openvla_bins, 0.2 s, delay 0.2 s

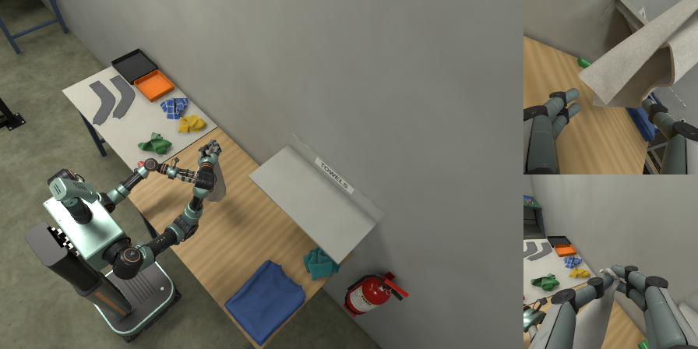R -231 -137 1628, 0 -69 72, 97 -17 -17, 0, tips 0 -4 141, 12 8 145, -12 9 145. L -370 22 1953, 94 31 12, 4 27 -96, 88, tips 0 53 145, 12 -52 147, -12 -52 147. Base. Camera 1944, 10 -50 -86

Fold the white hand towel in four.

128 128 128 128 128 128 0 128 128 128 128 128 128 128 128 128 142 131 129 128 128 128 162 128 128 128 128 128 128 128 128 128 128 128 128
